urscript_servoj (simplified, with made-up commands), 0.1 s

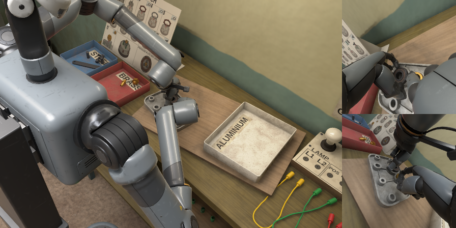R joints 0 36 -35 129 19 -60 19, 469 -82 40, 11 14 -98, 84 52 16, 0, tips 36 77 95, 29 110 120, 6 40 65, -13 37 59. L joints 95 32 -105 92 -117 73 -64, 523 12 38, -4 1 -100, -89 -45 3, 26, tips 17 -18 108, 27 -77 109, 6 -44 65, -13 -41 58. Torso joints 764. Camera -230 -613 969, 54 44 -72, 65 -76 2
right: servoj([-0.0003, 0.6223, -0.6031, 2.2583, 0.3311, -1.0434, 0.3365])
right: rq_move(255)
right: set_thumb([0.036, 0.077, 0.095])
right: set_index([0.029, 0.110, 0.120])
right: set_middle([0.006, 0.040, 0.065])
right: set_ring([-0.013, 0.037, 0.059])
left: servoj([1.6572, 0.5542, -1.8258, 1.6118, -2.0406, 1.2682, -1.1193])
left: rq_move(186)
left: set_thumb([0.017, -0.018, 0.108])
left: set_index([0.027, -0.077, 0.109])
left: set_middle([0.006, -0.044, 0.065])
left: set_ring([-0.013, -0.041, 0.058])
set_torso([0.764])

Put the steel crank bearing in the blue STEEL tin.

right: servoj([0.0141, 0.6219, -0.6132, 2.2415, 0.3409, -1.0747, 0.3383])
right: rq_move(254)
right: set_index([0.029, 0.097, 0.124])
left: servoj([1.6728, 0.5661, -1.8170, 1.6233, -2.0293, 1.2771, -1.1260])
left: rq_move(224)
left: set_thumb([0.020, -0.037, 0.102])
left: set_index([0.025, -0.057, 0.101])
left: set_middle([0.006, -0.045, 0.063])
left: set_ring([-0.013, -0.042, 0.057])
